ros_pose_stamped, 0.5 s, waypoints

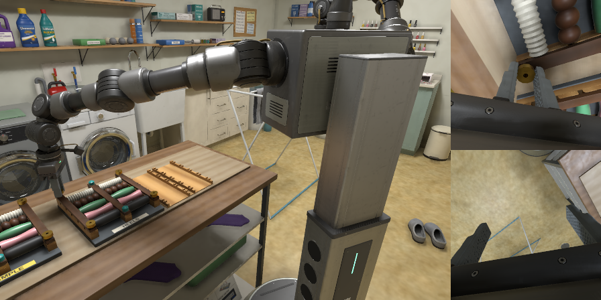R 339 -187 453, 0 0 -100, 0 100 0, 110. L 329 818 81, 1 0 -100, -99 10 -1, 23. Base. Camera -610 589 582, 85 -34 -40, -36 -93 1
right_pose: {position: {x: 0.3388, y: -0.1872, z: 0.4529}, orientation: {x: 0.000, y: 1.000, z: 0.001, w: 0.001}}
right_gripper: {position: 0.1100}
left_pose: {position: {x: 0.3288, y: 0.8175, z: 0.0813}, orientation: {x: -0.670, y: 0.742, z: -0.002, w: 0.002}}
left_gripper: {position: 0.0235}
base: {forward: 0.0000, left: 0.0000, turn_left: 0.000}

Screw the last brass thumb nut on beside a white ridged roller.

right_pose: {position: {x: 0.3393, y: -0.1874, z: 0.4528}, orientation: {x: 0.000, y: 1.000, z: 0.001, w: 0.001}}
left_pose: {position: {x: 0.3287, y: 0.8175, z: 0.0774}, orientation: {x: -0.547, y: 0.837, z: 0.000, w: 0.001}}
left_gripper: {position: 0.0000}
